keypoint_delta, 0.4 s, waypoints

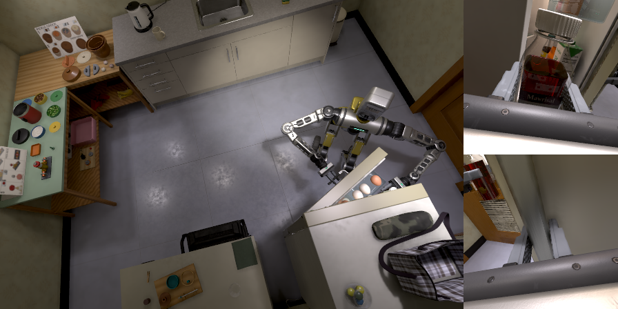R 499 1711 424, 59 15 -80, -80 0 -59, 25. L 775 1647 311, -87 0 -49, -49 0 87, 55. Base. Camera 1795, -13 93 35, 99 13 0

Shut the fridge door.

R568504432433501454469500492 L500500499504500491494500509 B500500500
